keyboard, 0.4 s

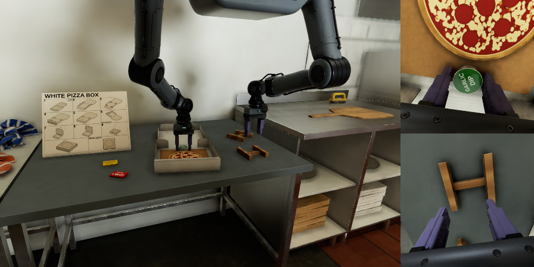R 260 354 1110, 0 100 0, -92 0 -39, 60. L -72 439 1111, 0 100 0, -99 0 -15, 50. Base. Camera 461, 1 31 95, 100 -2 0

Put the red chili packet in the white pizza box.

L> r26
